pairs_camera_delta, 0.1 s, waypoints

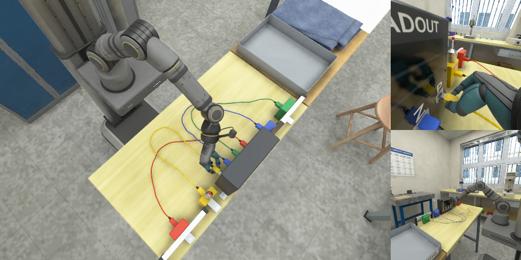R 73 144 833, 44 69 58, -69 67 -27, 6, tips 13 25 104, 13 50 105, 5 38 53. Base. Camera 1695, 2 -37 -93

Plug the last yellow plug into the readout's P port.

position x=+6 y=+5 z=-3 rotation rx=-0.1 ry=+0.0 rz=+0.0 grip=-6 thumb thumb_x=+1 thumb_y=+14 thumb_z=-4 index index_x=+2 index_y=-14 index_z=-5 middle middle_x=+0 middle_y=+0 middle_z=+0 | base forward=+0 left=+0 turn_left=+0.0
